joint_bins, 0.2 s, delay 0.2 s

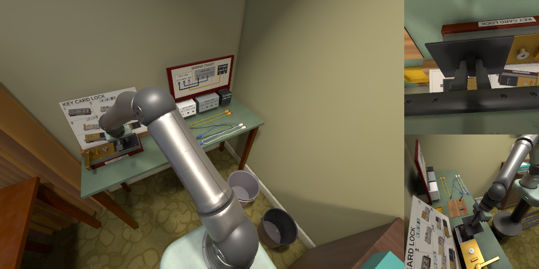R joints -12 45 16 85 -39 33 51, 688 224 917, 43 0 -90, 0 100 0, 12. Torso joints 519. Camera 4 112 1531, 62 -32 -72, -47 -88 0

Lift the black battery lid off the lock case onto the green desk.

113 131 110 144 118 108 149 0 128
